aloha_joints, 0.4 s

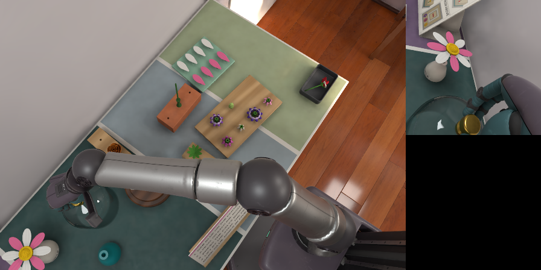R joints -19 40 7 65 18 43 -38, 636 326 209, 0 0 -100, 61 79 0, 20, tips 15 26 124, 24 61 126, 6 61 126, -10 41 58, -21 40 53. Torso joints 674. Base. Camera 314 212 1076, 17 -25 -95, -82 -58 1
[-0.338, 0.700, 0.131, 1.133, 0.306, 0.757, -0.669, 0.21, 0.015, 0.026, 0.124, 0.024, 0.061, 0.126, 0.006, 0.061, 0.126, -0.010, 0.041, 0.058, -0.021, 0.040, 0.053, 0.674, 0.000, 0.000, 0.000]

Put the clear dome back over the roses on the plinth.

[-0.319, 0.561, 0.088, 1.062, 0.321, 0.974, -0.646, 0.05, 0.017, 0.053, 0.116, 0.022, 0.047, 0.121, 0.005, 0.050, 0.121, -0.010, 0.042, 0.057, -0.021, 0.041, 0.051, 0.675, 0.000, 0.000, 0.000]
